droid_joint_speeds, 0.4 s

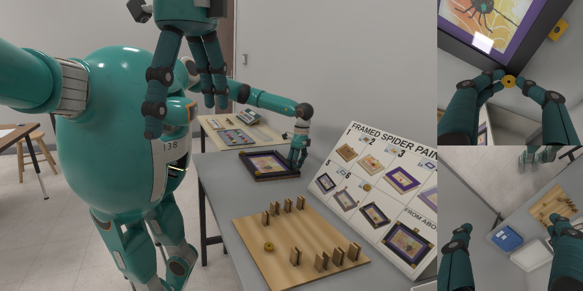R joints 95 80 -47 107 115 -115 -33, 370 -286 1195, 0 0 -100, 0 100 0, 126, tips 0 -75 146, 12 74 147, -12 74 147. L joints 37 67 -35 89 -108 84 88, 441 423 806, 0 -1 -100, 42 91 -1, 17, tips 0 17 144, 12 -17 146, -12 -17 146. Torso joints 485. Base. Camera 529 -545 1264, -39 84 -37, 91 42 -1

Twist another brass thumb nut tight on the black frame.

[0.00, 0.00, 0.00, 0.00, 0.00, 0.00, 0.00, 0.00, 0.000, 0.000, 0.000, 0.000, 0.000, 0.000, 0.000, 0.000, 0.000, 0.09, 0.08, -0.18, 0.02, 0.08, -0.11, -1.95, 0.98, 0.000, 0.000, 0.000, 0.000, 0.000, 0.000, 0.000, 0.003, 0.000, 0.000, 0.000, 0.000, 0.000]
